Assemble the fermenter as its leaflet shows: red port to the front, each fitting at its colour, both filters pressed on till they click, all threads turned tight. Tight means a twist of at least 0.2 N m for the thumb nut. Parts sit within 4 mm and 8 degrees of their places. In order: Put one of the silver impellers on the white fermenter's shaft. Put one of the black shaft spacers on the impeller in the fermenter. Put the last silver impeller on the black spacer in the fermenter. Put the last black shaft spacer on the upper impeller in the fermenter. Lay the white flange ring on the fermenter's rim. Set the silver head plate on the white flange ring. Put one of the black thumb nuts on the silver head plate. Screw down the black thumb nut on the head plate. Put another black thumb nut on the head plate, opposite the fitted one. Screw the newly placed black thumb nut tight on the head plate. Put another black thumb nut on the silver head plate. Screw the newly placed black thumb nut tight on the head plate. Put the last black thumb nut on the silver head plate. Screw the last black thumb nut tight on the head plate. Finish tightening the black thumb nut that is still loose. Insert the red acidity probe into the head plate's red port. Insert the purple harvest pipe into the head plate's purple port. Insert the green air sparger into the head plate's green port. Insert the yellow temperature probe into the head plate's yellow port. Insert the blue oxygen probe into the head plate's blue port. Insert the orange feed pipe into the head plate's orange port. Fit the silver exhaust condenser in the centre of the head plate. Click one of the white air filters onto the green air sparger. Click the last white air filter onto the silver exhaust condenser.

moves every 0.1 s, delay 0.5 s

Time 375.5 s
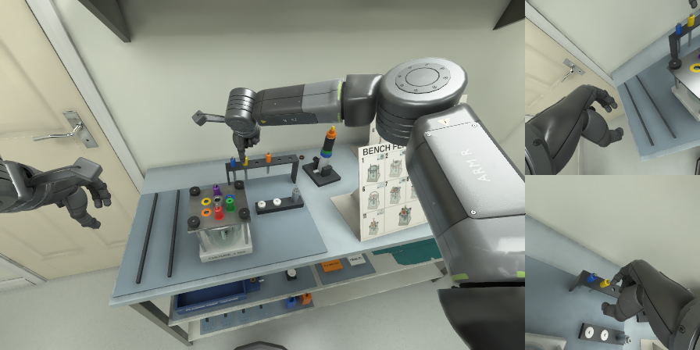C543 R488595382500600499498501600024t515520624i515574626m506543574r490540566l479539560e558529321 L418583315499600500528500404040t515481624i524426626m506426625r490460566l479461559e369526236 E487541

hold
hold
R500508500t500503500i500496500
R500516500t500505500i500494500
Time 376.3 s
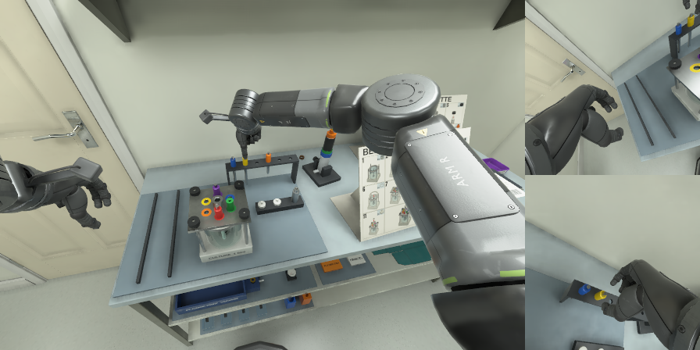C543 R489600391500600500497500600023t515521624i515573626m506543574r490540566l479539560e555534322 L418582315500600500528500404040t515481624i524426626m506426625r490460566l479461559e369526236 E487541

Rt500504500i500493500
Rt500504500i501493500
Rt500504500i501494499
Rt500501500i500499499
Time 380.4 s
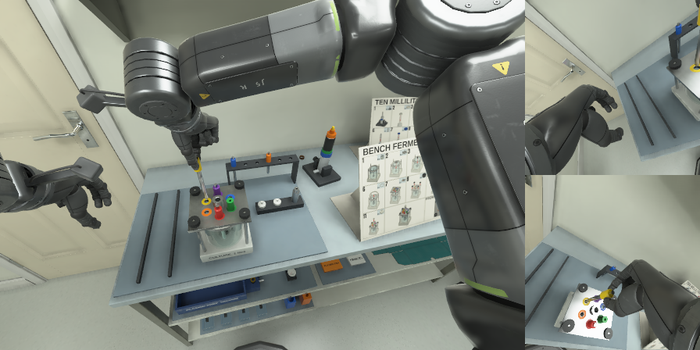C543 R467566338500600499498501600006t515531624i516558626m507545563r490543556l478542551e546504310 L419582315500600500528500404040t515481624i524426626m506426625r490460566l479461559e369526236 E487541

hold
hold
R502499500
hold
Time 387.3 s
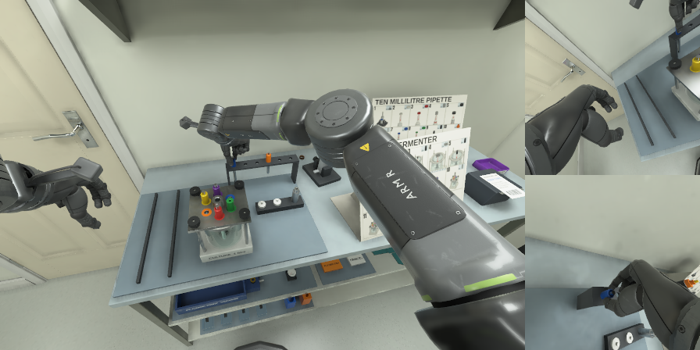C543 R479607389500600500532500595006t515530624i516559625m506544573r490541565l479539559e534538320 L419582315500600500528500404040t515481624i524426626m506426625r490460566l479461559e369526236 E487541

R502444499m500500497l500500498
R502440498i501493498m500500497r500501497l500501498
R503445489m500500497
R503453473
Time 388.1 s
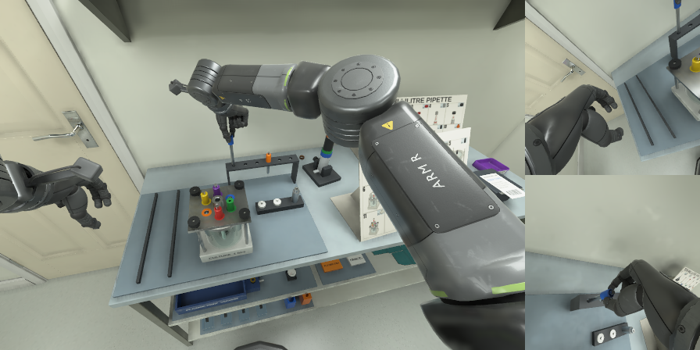C543 R479580388500600500532500595006t515531624i516559626m506544566r490541559l478540553e536526318 L419582315500600500528500404040t515481624i524426626m506426625r490460566l479461559e369526236 E487541

R506492443t501513496i502488495m500501498l500501499
R505495444t501514496i502486495
R505498452
R504502462l500500499
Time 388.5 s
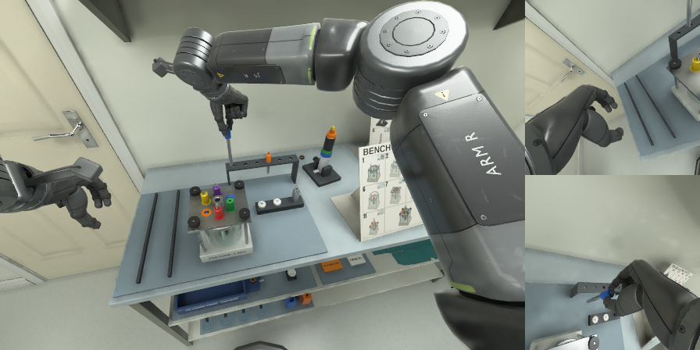C543 R480568371500600501532500595006t515531624i516559626m506544565r490542558l478541553e543513315 L419582315500600500528500404040t515481624i524426626m506426625r490460566l479461559e369526236 E487541

R503503476
Rt501512496i502488496
R501500497t501508498i501492498
Rt501506498i501494498m500500501l501500501
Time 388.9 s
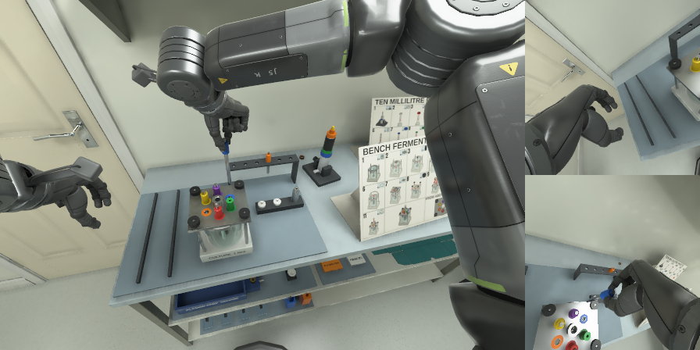C543 R481565349500600501532499595006t515532624i516559625m506545563r490543556l478542551e550504310 L419582315500600500528500404040t515481624i524426626m506426625r490460566l479461559e369526236 E487541

Rm500499501r500500501l501499501
R501500499i501493498m500499502
R501501498r500500501l501499501
R501502497501500499500
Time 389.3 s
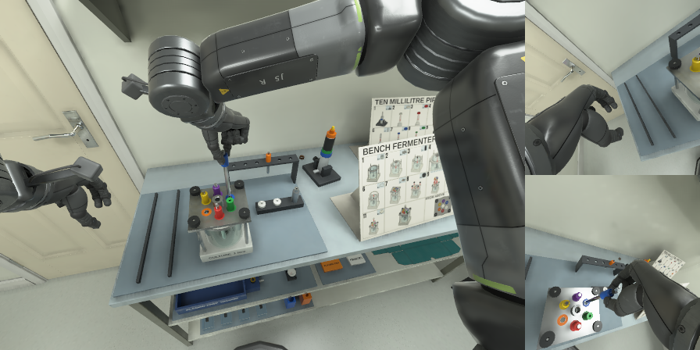C543 R482566341500600500532500595006t515532624i516559625m506545563r490543556l478542551e551502309 L419582315500600500528500404040t515481624i524426626m506426625r490460566l479461559e369526236 E487541

R501503497
R501504498
R502505499
R502505499
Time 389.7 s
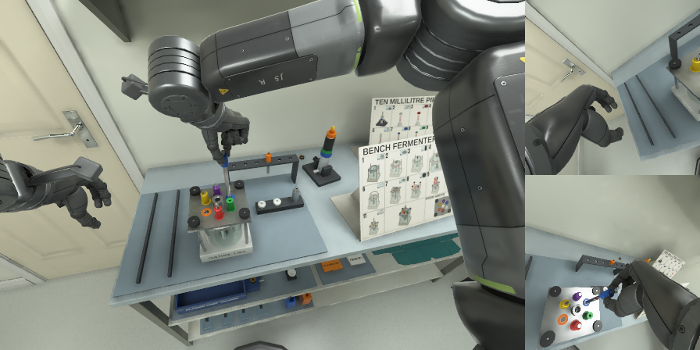C543 R481566341500600500532500595006t515531624i516560626m506544564r490543557l478541552e551502309 L419582315500600500528500404040t515481624i524426626m506426625r490460566l479461559e369526236 E487541

hold
R501498499t500508498i501491497
R501497500m500501499l500501500
Rr500500499l500501499
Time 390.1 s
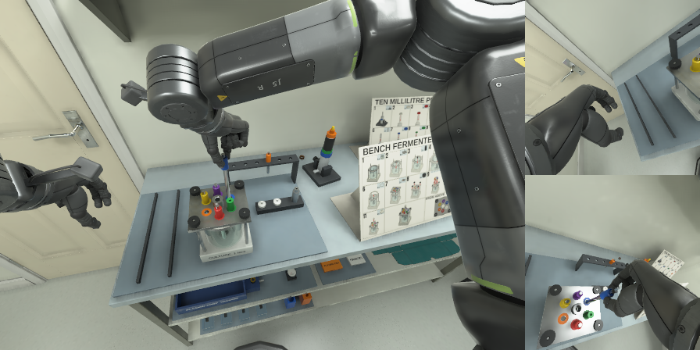C543 R481568340501600501532499595006t515531624i516560626m506544565r490543557l479541552e551502309 L419582315500600500528500404040t515481624i524426626m506426625r490460566l479461559e369526236 E487541

Rm500501498
hold
hold
R501496499t501506499i501494498
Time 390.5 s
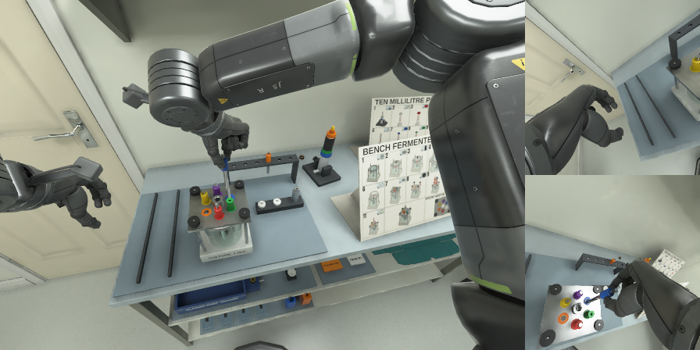C543 R481568340501600501532499595005t515532624i516559625m506544565r490543557l479541552e550502309 L419582315500600500528500404040t515481624i524426626m506426625r490460566l479461559e369526236 E487541

R501494499m500499501l500500501
Rm500499502r500500501
Rl500499501
hold
hold
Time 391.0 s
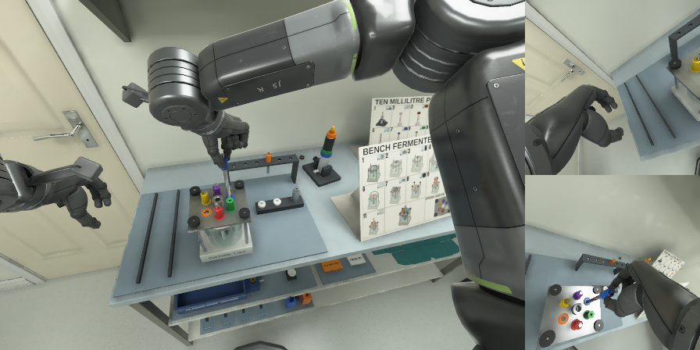C543 R482568340501600500532499595006t515532624i516559625m507545563r490542557l478542551e551503309 L419582315500600500528500404040t515481624i524426626m506426625r490460566l479461559e369526236 E487541

hold
hold
R502500499
R503502500
R503504500
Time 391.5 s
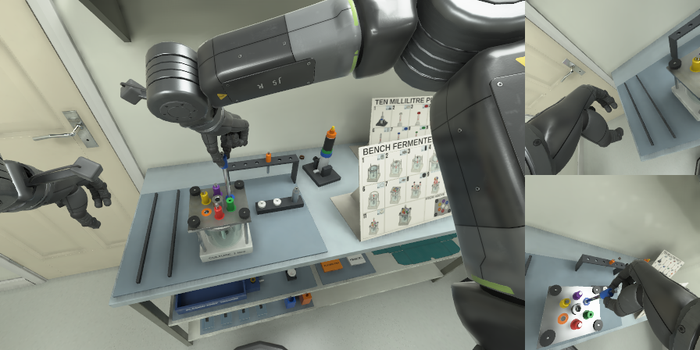C543 R481567340501600501532499595005t515531624i516559625m507544565r490542558l478541552e551502309 L419582315500600500528500404040t515481624i524426626m506426625r490460566l479461559e369526236 E487541

R502504499
R501502499
hold
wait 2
R501510499
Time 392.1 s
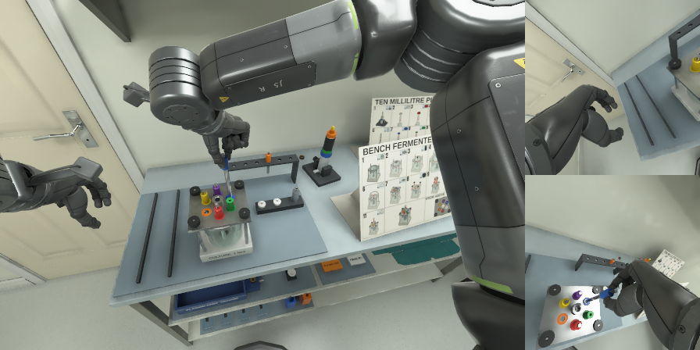C543 R482569340501600500532499595005t515531624i516559625m507544565r490542558l478541552e551503309 L419582315500600500528500404040t515481624i524426626m506426625r490460566l479461559e369526236 E487541

R501522499
R502533499
R502535500
R501537500
R501536499
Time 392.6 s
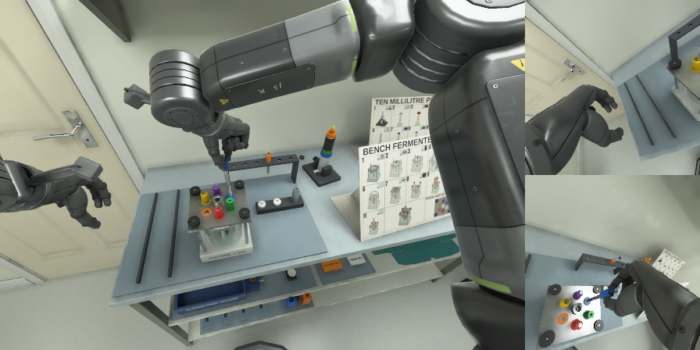C543 R482569340501600501532499595005t515531624i516559625m507544565r490542558l478541552e551503310 L419582315500600500528500404040t515481624i524426626m506426625r490460566l479461559e369526236 E487541

R501530499
R501521499
R501511499
R501504499
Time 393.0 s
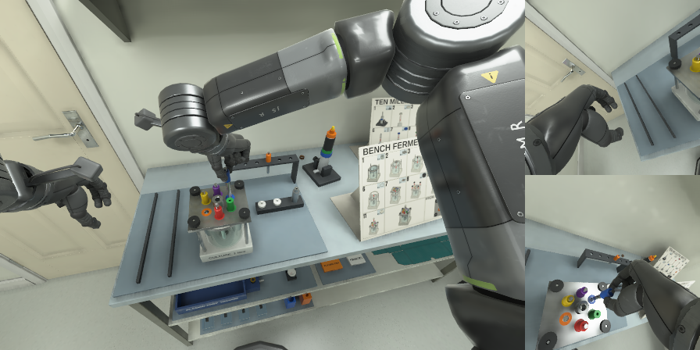C543 R482582341501600500532499595005t515531624i516559625m507544565r490542558l478541552e548509313 L419582315500600500528500404040t515481624i524426626m506426625r490460566l479461559e369526236 E487541

hold
hold
Rt500503499i500497499
Rt499500500i500499500
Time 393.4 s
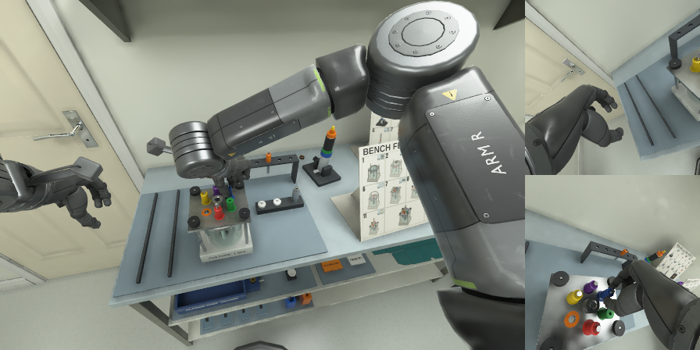C543 R482593340501600500532499595005t515531624i516559625m507544565r490542558l478541552e547514315 L419582315500600500528500404040t515481624i524426626m506426625r490460566l479461559e369526236 E487541

Rt500499500i500501500
Rt500498500i500502500
Rt501498500i500502500
Rt500497500i499503500
Rt500496500i499506500m500499503r500499502l500499502
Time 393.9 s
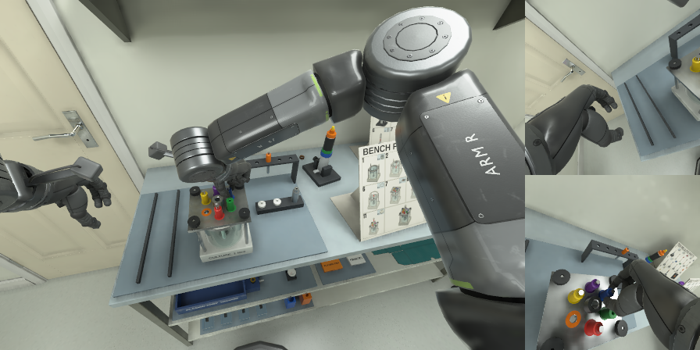C543 R482594340501600500532499595006t515531624i516560625m507544565r490542558l478541552e546515316 L419582315500600500528500404040t515481624i524426626m506426625r490460566l479461559e369526236 E487541

Rt500497500m500498504r500498504l501498503
Ri500504500m500498505r500497504l501499505
Rm500498504r500498504
Rm500500502r500499503l500500503
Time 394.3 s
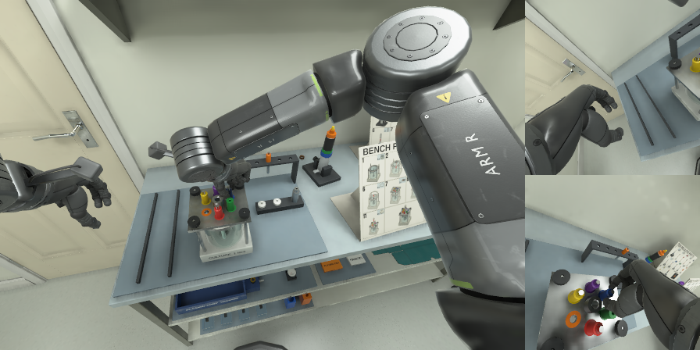C543 R482594341501600500532499595010t515528624i515562626m507544565r490542558l478541552e546515316 L419582315500600500528500404040t515481624i524426626m506426625r490460566l479461559e369526236 E487541

Rm500500502
Rr500500502l500500502
Rm500500502
Rm500501502r500501501
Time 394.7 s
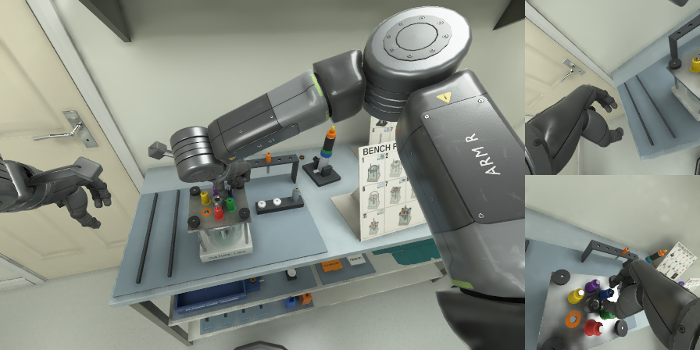C543 R482594341501600501532499595014t515526624i515567626m507542569r490540562l479539556e546514316 L419582315500600500528500404040t515481624i524426626m506426625r490460566l479461559e369526236 E487541

R502497499r500501501
R502484500
R504473504500498500500m499501501
R512477521500496500500
R520491536500493500500e526500502
R522502540500487501500e530506504
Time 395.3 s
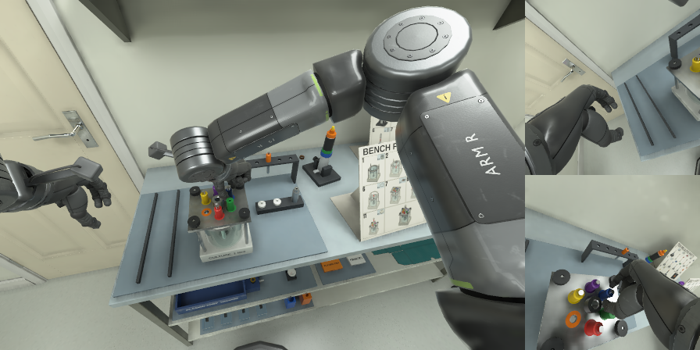C543 R482594340501600500532499595015t515525624i515568626m507542573r490540565l479539560e546514316 L419582315500600500528500404040t515481624i524426626m506426625r490460566l479461559e369526236 E487541

R519505536500482501500
R519506536500480500500
R521506539500480500500
R523508543500479501500
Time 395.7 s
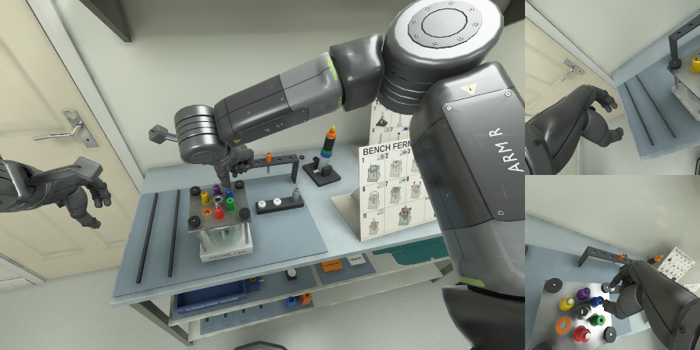C543 R485586346501600501529499596015t515525624i515568626m506543574r490540566l479539560e550512315 L419582315500600500528501404040t515481624i524426626m506426625r490460566l479461559e369526236 E487541

R525510546500479501500
R524510543501479501500
R521509538501480501500
R518508535500482501500
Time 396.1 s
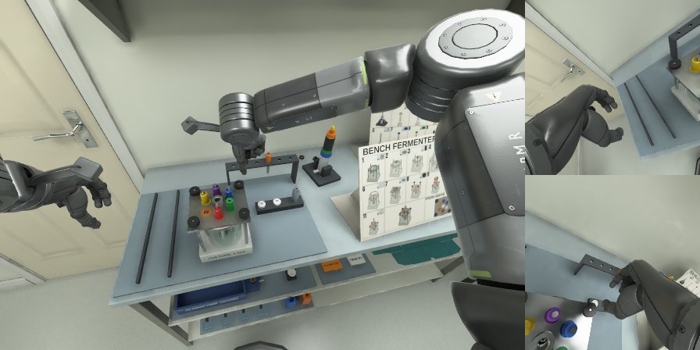C543 R492589361501600500505500600015t515525624i515568626m506543574r490540566l479539560e562515316 L419582315499600500528500404040t515481624i524426626m506426625r490460566l479461559e369526236 E487541

R518509534500485500500
R517511532501489500500
R515512527501494500500
R509508517
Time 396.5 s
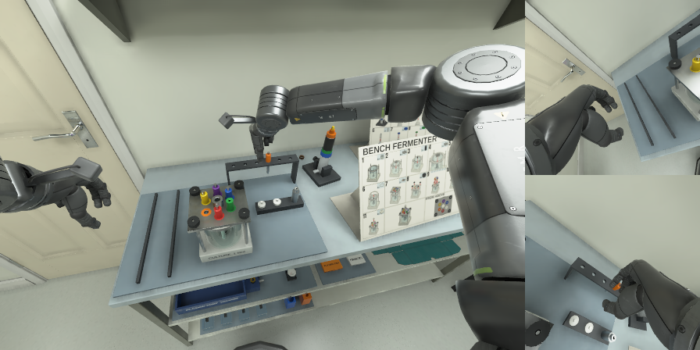C543 R501593378500600500476500597015t515525624i515568626m506543574r490540566l479539560e574523317 L418582315500600500528500404040t515481624i524426626m506426625r490460566l479461559e369526236 E487541

hold
R501499500
hold
hold
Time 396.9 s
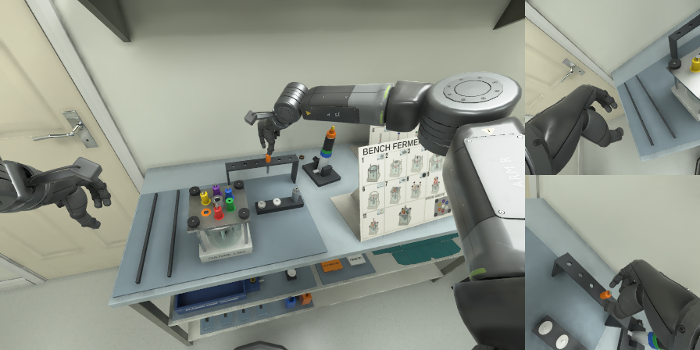C543 R508597392500600500459500591015t515525624i515568626m506543574r490540566l479539560e577531319 L418582315499600500528500404040t515481624i524426626m506426625r490460566l479461559e369526236 E487541

R501508500
R500516501
R500520500
R500517500
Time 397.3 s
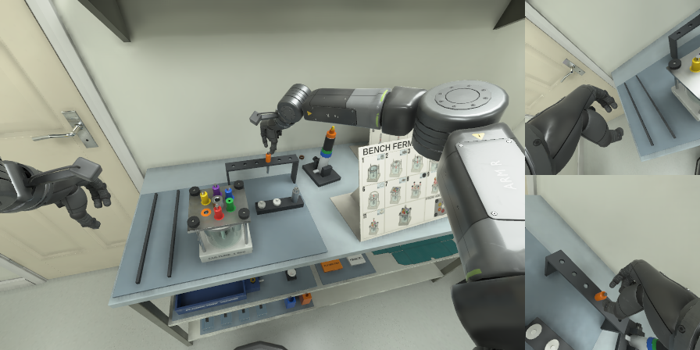C543 R509599395500600500458500591015t515525624i515568626m506543574r490540566l479539560e576534320 L418582315499600500528500404040t515481624i524426626m506426625r490460566l479461559e369526235 E487541

R501510499
hold
hold
hold
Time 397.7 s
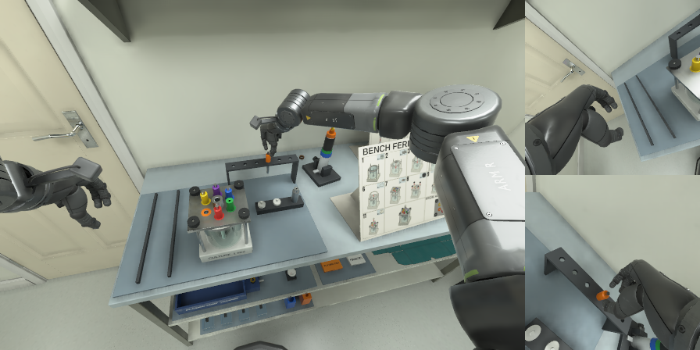C543 R509603395500600500458500591015t515525624i515568626m506543574r490540566l479539560e576536320 L418582315499600500528500404040t515481624i524426626m506426625r490460566l479461559e369526236 E487541

Rt500503500i500497500
Rt500505500i500494500
hold
Rt500504500i500494500
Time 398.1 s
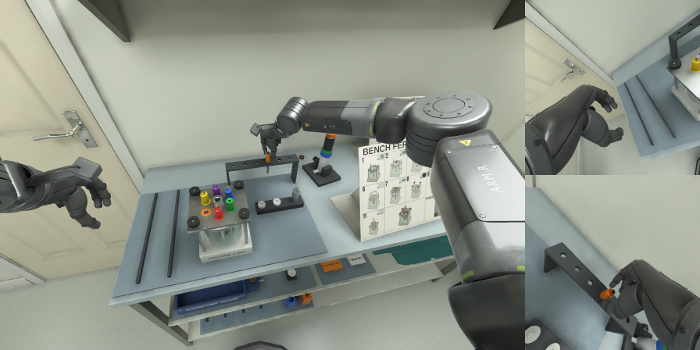C543 R509607395500600500458500591015t515525624i515568626m506543574r490540566l479539560e575538320 L418582315499600500528500404040t515481624i524426626m506426625r490460566l479461559e369526235 E487541

Rt500504500i501494500
Rt500504500i501494500
Rt500502500i501496499
Rt500507498i501491497m500500498r500500499l500500499
Rt501513496i502487495m501500497r500500497l501500497
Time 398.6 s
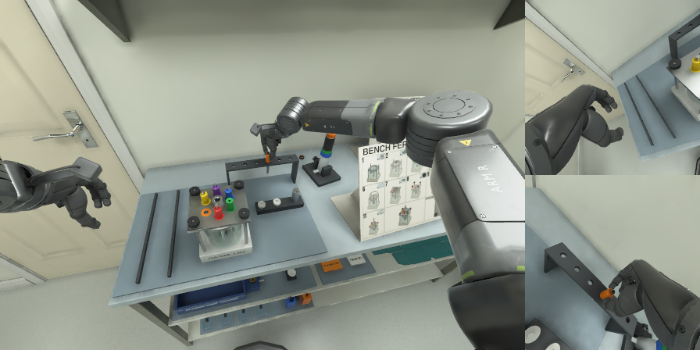C543 R509607395500600500458500591008t515530624i515563626m506543574r490540566l479539560e575538320 L418582315499600500528500404040t515481624i524426626m506426625r490460566l479461559e369526235 E487541

Rt501515495i502486495
Rt501516495i502485495m500500497r500500497
Rm500500497r500500497l500500498
Rt502516495m500500497l500500498
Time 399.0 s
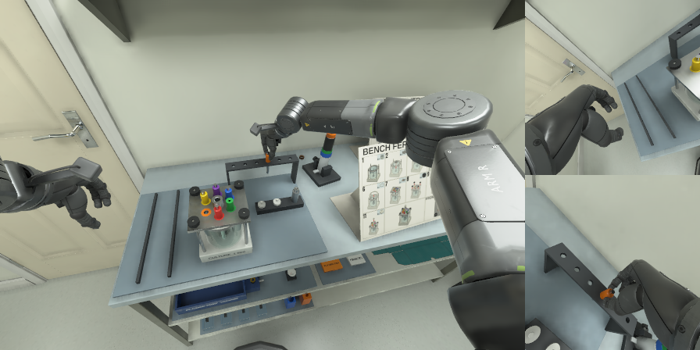C543 R509607395500600501458500591006t515531625i516560626m506543574r490540566l479539560e575538321 L418582315499600500528500404040t515481624i524426626m506426625r490460566l479461559e369526235 E487541

Rm500500497r500500497l500500498
Rm500500497r499500497l500501498
hold
R500492499t502515495m500500497r500501498l500501498
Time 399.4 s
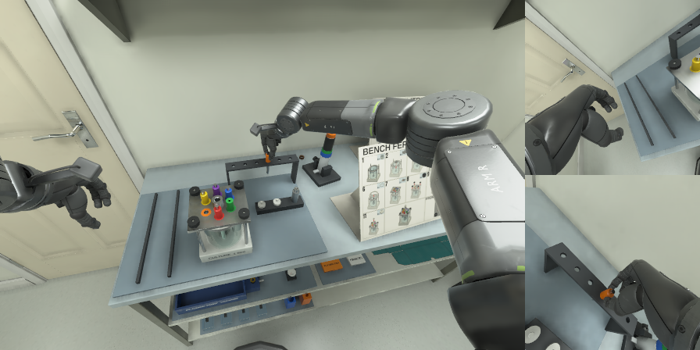C543 R509607395500600500458500591004t515532624i516559626m506544570r491540562l479539557e575538320 L418582315499600500528500404040t515481624i524426626m506426625r490460566l479461559e369526235 E487541

R500480499
R501465499e502484497
R501454499500499501500m500501498r499501499l500501498e502477495
R500446496500498501500e502476495
R497444491500497500500
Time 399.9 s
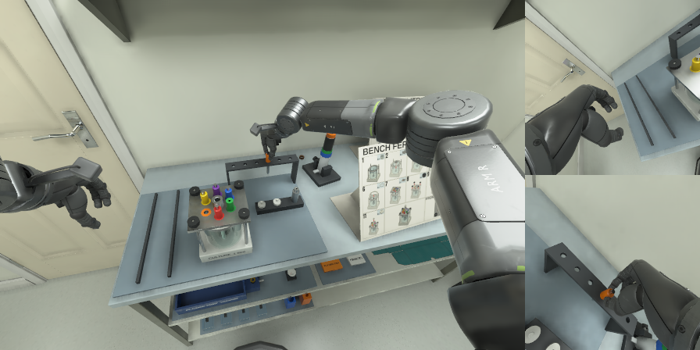C543 R509607395500600500458500591004t515532624i516559626m507544566r490540559l479540554e575538320 L418582315499600500528500404040t515481624i524426626m506426625r490460566l479461559e369526235 E487541

R491448483500496500500r500501499
R485454473500496500500
R480464465500496500500
R476472458500495500500
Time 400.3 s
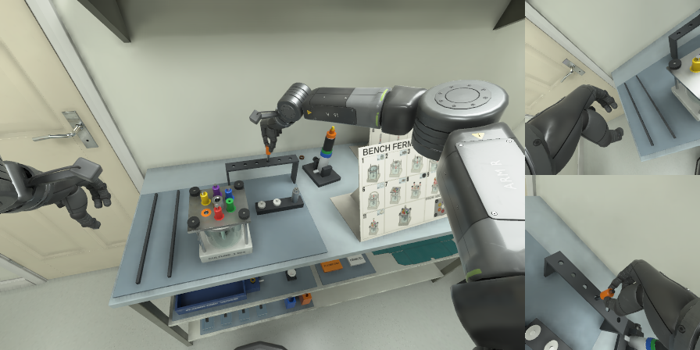C543 R509595395500600501457499591004t515532624i516559626m507544564r490541557l478541552e576533319 L418582315499600500528500404040t515481624i524426626m506426625r490460566l479461559e369526235 E487541

R473480454499494500500
R472487452499494500500e496482493
R472492452500494500500
R472496452500495500500
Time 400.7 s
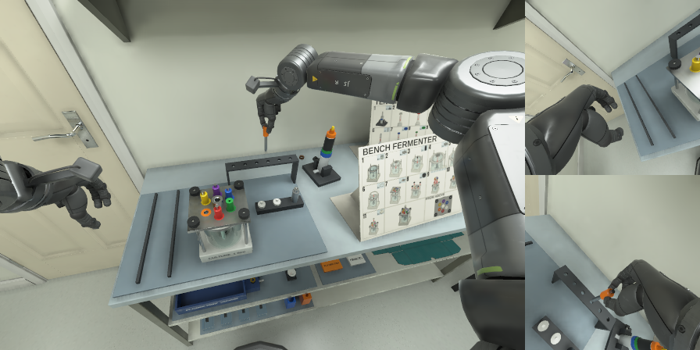C543 R504573388499600501453499588005t515532624i516559626m507545563r490542556l478542551e578521315 L418582315499600500528500404040t515481624i524426626m506426625r490460566l479461559e369526235 E487541

R472498452500495500500
R471500451499495500500
R472502451500494500500
R472506450500494500500e481488497
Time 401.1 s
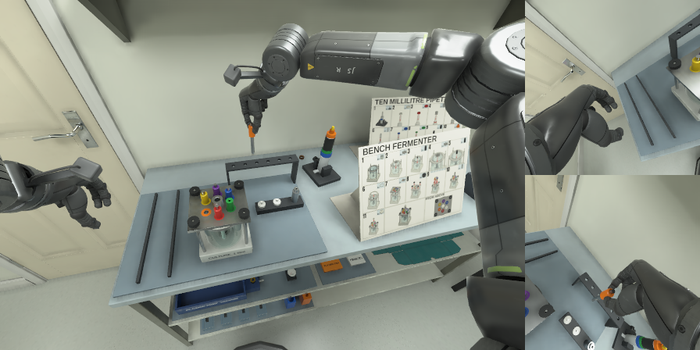C543 R495566372499600501447499585005t515532624i516559626m507545563r490542556l478542551e578516313 L418582315499600500528500404040t515481624i524426626m506426625r490460566l479461559e369526236 E487541

R474510454500494500500e479490498
R475515457e477493500
R481519466499497501500e479499502
R488522478
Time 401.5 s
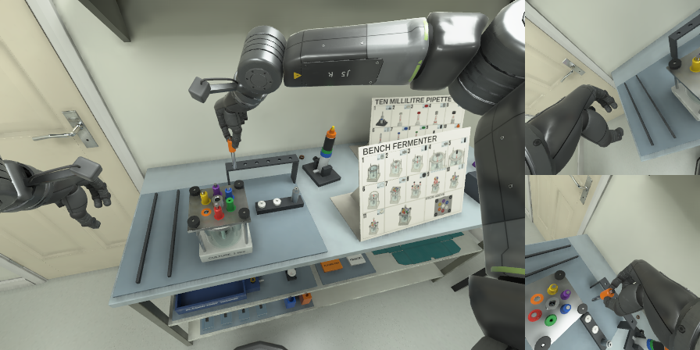C543 R483566353500600501441499581005t515532624i516559626m507545563r490542556l478542551e574510312 L418582315500600500528500404040t515481624i524426626m506426625r490460566l479461559e369526236 E487541

R496518490499498500500
R500509497500499500500
R501502499
hold
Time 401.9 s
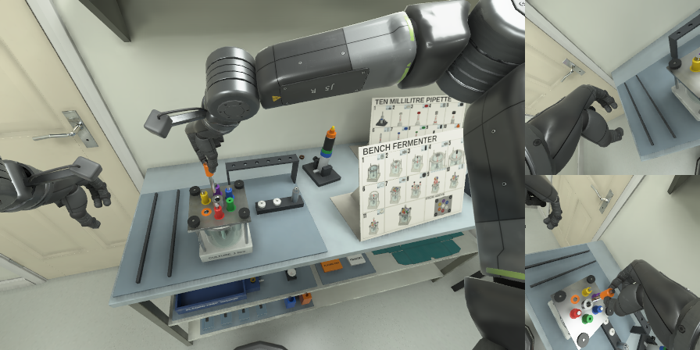C543 R471570335500600501435499576005t515532624i516559626m507545563r490542556l478542551e566506311 L418582315499600500528500404040t515481624i524426626m506426625r490460566l479461559e369526236 E487541

hold
hold
R502500499500500501500
R502501499501500502500
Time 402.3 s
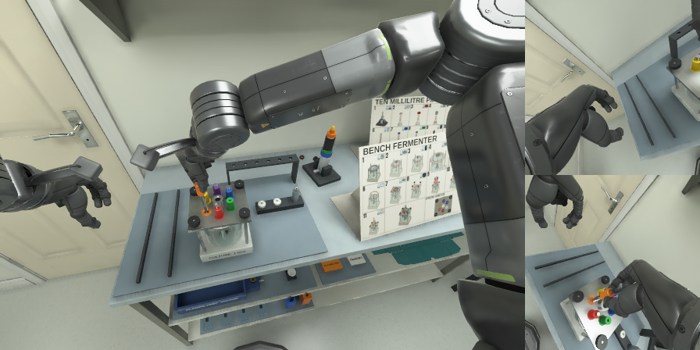C543 R468577329500600500433500575005t515532624i516559626m507545563r490542556l478542551e562508312 L419582315500600500528500404040t515481624i524426626m506426625r490460566l479461559e369526236 E487541

R502501499
R501501499501500501500
R501502499501500501500
R501504499
R502504499
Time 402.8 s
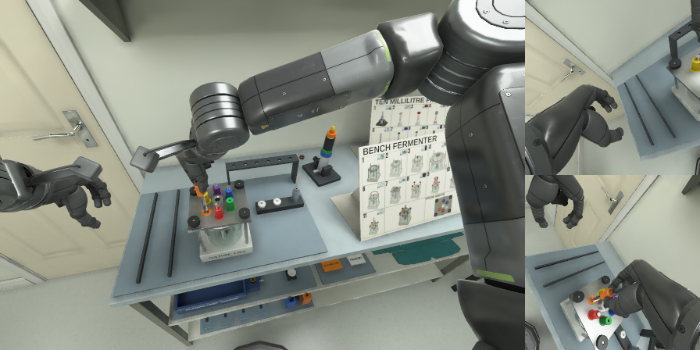C543 R468577329499600500433499575005t515532624i516559626m507545563r490542556l478542551e562508312 L419582315500600500528500404040t515481624i524426626m506426625r490460566l479461559e369526236 E487541

R502504499
R501502499
hold
hold
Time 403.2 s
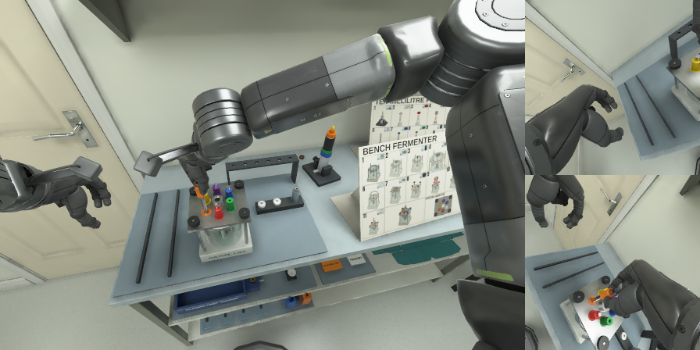C543 R468578329498600502434497575005t515532624i516559626m507545563r490542556l478542551e562508313 L419582315499600500528500404040t515481624i524426626m506426625r490460566l479461559e369526236 E487541

hold
R501507499
R501517499
R501525499
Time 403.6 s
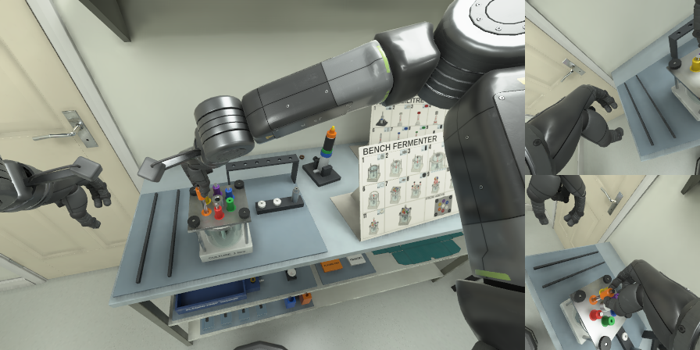C543 R468580329497600502433497575005t515532624i516559626m507545563r490542556l478542551e562509313 L419582315500600500528500404040t515481624i524426626m506426625r490460566l479461559e369526236 E487541

R502527500
R502524500500500501500
R501517500
R501509499
hold
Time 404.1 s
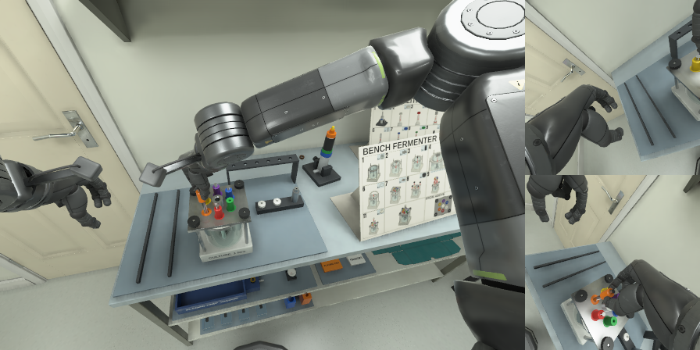C543 R468583329498600502433497575005t515532624i516559626m507545563r490542556l478542551e561511314 L419582315500600500528500404040t515481624i524426626m506426625r490460566l479461559e369526236 E487541

hold
hold
Rt502511497i502488496r500501500
Rt501504499i501496499
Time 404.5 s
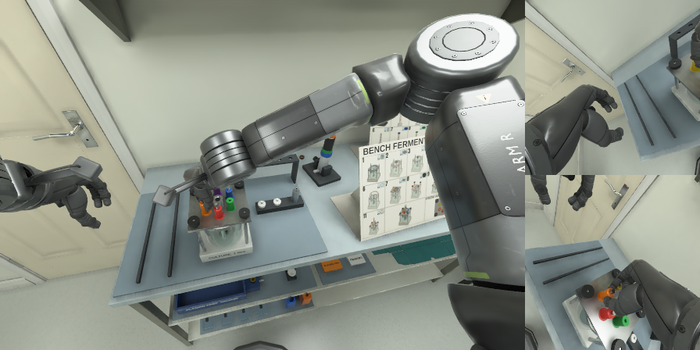C543 R468593329497600502433497575005t515532624i516559626m507545563r490542556l478542551e560516317 L419582315500600500528500404040t515481624i524426626m506426625r490460566l479461559e369526236 E487541

Rt500499500i500501500r500499500
Rt500499500r500499500
Rt500498500i500502500
Rt500498500i500502500
Rt500495500i499507500m500500502r500500501l500499501
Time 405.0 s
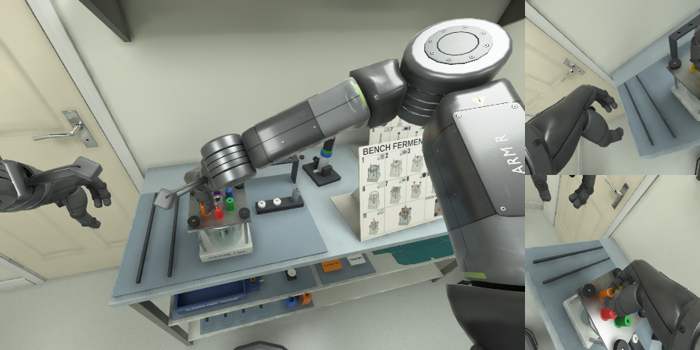C543 R468594329497600502433497575005t515532624i516559626m507545563r490542556l478542551e560517317 L419582315500600500528500404040t515481624i524426626m506426625r490460566l479461559e369526236 E487541

Rt500495500i499507499m500500504r500498503
Rt500497500m500499504r500499506l500499504
Ri500502500m500499507
Rt500501500r500500503l501499506
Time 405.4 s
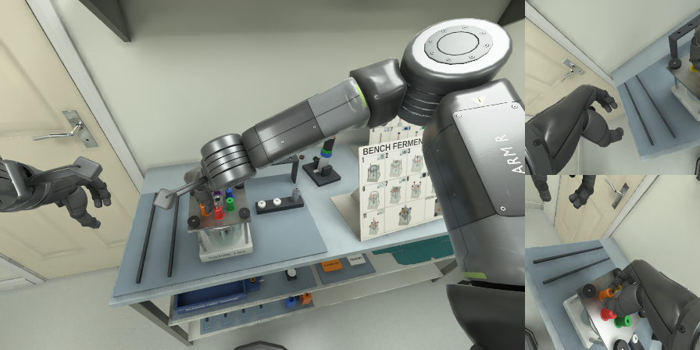C543 R468594329497600502433496575008t516530624i516561626m507545563r490542556l478542551e560517317 L419582315500600500528500404040t515481624i524426626m506426625r490460566l479461559e369526236 E487541

Ri500499500m499501504r500500502
Rm499500502r500500502l501499504
Rm500500502r500500502
Rm500500502r500500502
